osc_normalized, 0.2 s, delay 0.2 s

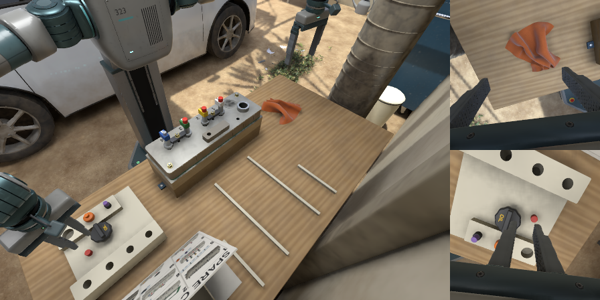R 540 -521 889, -1 1 -100, 25 -97 -1, 29. L 544 446 1040, 0 0 -100, -18 -98 0, 128. Base. Camera 918 -356 1482, -43 43 -79, 70 72 1

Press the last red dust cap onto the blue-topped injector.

[0.002, 0.001, -0.016, 0.000, 0.000, 0.000, 0.55, 0.000, 0.000, 0.000, 0.000, 0.000, 0.000, -0.99, 0.000, 0.000, 0.000]
